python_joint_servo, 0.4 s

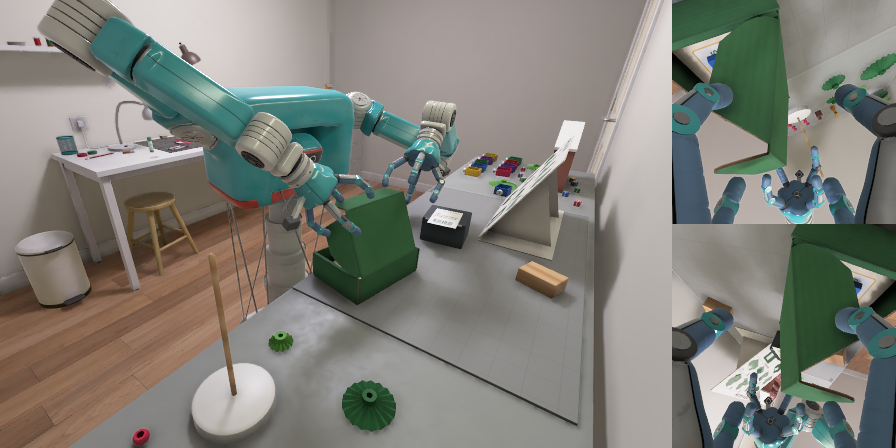R joints 123 68 -130 114 -12 22 35, 468 -146 204, 20 69 -70, -88 44 19, 100, tips 0 -56 123, 57 0 123, 0 57 123, -57 0 123. L joints 57 40 -33 112 -101 75 101, 465 55 207, 20 -69 -70, 87 46 -20, 99, tips 0 56 123, 57 0 123, 0 -56 123, -57 0 123. Torso joints 383. Base. Camera 901 -561 464, -67 60 -43, 66 75 2
right.servo_j([2.153, 1.192, -2.260, 1.984, -0.204, 0.380, 0.608])
right.gripper.move(0.100)
right.move_thumb(0.000, -0.056, 0.123)
right.move_index(0.057, 0.000, 0.123)
right.move_middle(0.000, 0.057, 0.123)
right.move_ring(-0.057, 0.000, 0.123)
left.servo_j([1.002, 0.706, -0.573, 1.958, -1.754, 1.311, 1.769])
left.gripper.move(0.099)
left.move_thumb(0.000, 0.056, 0.123)
left.move_index(0.057, 0.000, 0.123)
left.move_middle(0.000, -0.056, 0.123)
left.move_ring(-0.057, 0.000, 0.123)
torso.move(0.383)
base.move(0.000, 0.000, 0.000)

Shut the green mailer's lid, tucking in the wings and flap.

right.servo_j([2.129, 1.115, -2.266, 1.930, -0.069, 0.432, 0.777])
right.move_ring(-0.056, 0.000, 0.123)
left.servo_j([1.003, 0.648, -0.585, 1.896, -1.728, 1.329, 1.983])
left.gripper.move(0.100)
left.move_thumb(0.000, 0.057, 0.123)
